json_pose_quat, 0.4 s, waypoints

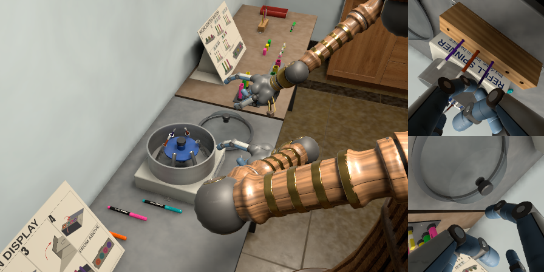R 457 -582 954, 65 -29 -70, 64 -29 71, 47, tips 0 31 134, 34 0 179, 0 97 179, -34 0 179. L 446 -208 931, 63 -33 -71, -63 32 -71, 47, tips 0 -31 133, 11 0 178, 0 -97 179, -10 0 178. Base. Camera 454 676 1829, 9 -75 -65, -99 -14 2
{"right": {"position": [0.457, -0.582, 0.954], "rotation": [0.321, 0.774, 0.504, 0.210], "gripper": 0.047, "thumb": [0.000, 0.031, 0.134], "index": [0.034, 0.000, 0.179], "middle": [0.000, 0.097, 0.179], "ring": [-0.034, 0.000, 0.179]}, "left": {"position": [0.446, -0.208, 0.931], "rotation": [0.199, -0.480, 0.789, -0.328], "gripper": 0.047, "thumb": [0.000, -0.031, 0.133], "index": [0.011, 0.000, 0.178], "middle": [0.000, -0.097, 0.179], "ring": [-0.010, 0.000, 0.178]}, "base": [0.000, 0.000, 0.000]}

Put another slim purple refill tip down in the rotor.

{"right": {"middle": [0.000, 0.097, 0.178]}, "left": {"position": [0.447, -0.208, 0.977], "rotation": [0.200, -0.483, 0.789, -0.323], "index": [0.006, 0.001, 0.176], "ring": [-0.005, -0.001, 0.176]}}
